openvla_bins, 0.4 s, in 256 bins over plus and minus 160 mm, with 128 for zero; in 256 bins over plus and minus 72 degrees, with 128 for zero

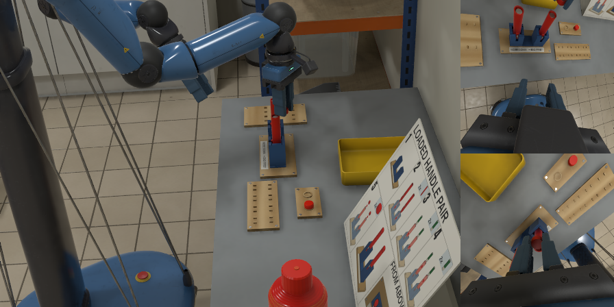R 126 -107 1804, 8 84 54, -58 48 -66, 20. L -65 -148 1883, 55 82 16, -30 37 -88, 36. Base. Camera 1075, -8 -84 -54

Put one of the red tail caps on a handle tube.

111 95 165 123 74 93 0 128 128 128 128 128 128 98 128 128 128
